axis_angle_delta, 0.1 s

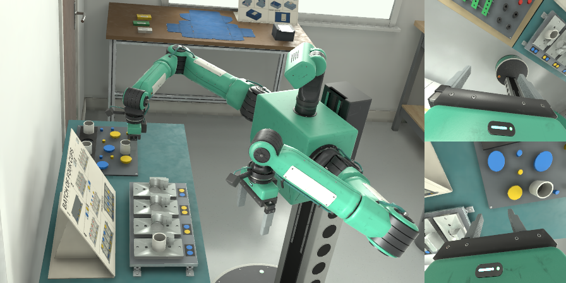R 521 -355 102, 0 0 -100, -33 -94 0, 58. L 474 379 337, 0 0 -100, 0 -100 0, 110. Camera 1174 1302 1228, -44 -74 -51, -89 45 12

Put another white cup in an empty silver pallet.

right position: -0.9 -5.1 -0.3; rotation: -0.95 0.23 -0.22 0.3
left position: 0.0 0.0 0.0; rotation: 0.60 -0.79 0.09 0.1
